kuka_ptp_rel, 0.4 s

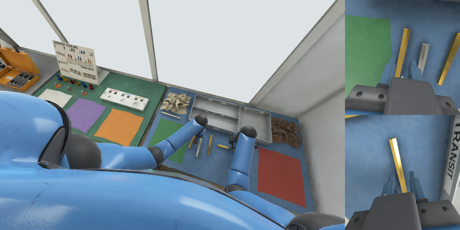R joints 9 5 88 0 -92 -100, 463 -276 46, 0 0 -100, 100 1 0, 30. L joints -33 16 74 0 -89 24, 459 -29 46, 0 0 -100, -15 -99 0, 30. Torso joints 806. Base. Camera 95 20 896, 49 15 -86, 29 -96 0

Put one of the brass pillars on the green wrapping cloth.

R: PTP_REL {A1 0.05, A2 0.20, A3 -0.94, A4 0.10, A5 0.58, A6 -0.21}
L: PTP_REL {A1 0.06, A2 0.10, A3 -0.66, A4 0.01, A5 0.56, A6 -0.06}
